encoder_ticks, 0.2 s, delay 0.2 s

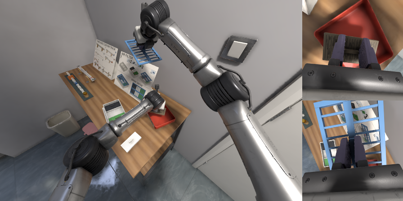R joints 101 16 -62 54 -122 78 24, 766 -144 1225, 73 12 -67, 16 -99 1, 11. L joints 77 -9 -77 60 53 -69 -145, 631 -192 897, 44 -29 -85, -56 -83 0, 29. Torso joints 238. Base. Camera 237 -24 1389, 66 -21 -72, -30 -95 0
3193,2232,1344,2665,664,2936,2325,11,2922,1944,1170,2726,2655,1262,396,29,238,0,0,2048

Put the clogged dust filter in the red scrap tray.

3193,2232,1345,2665,664,2936,2325,0,2923,1919,1170,2704,2665,1272,365,1,238,0,0,2048
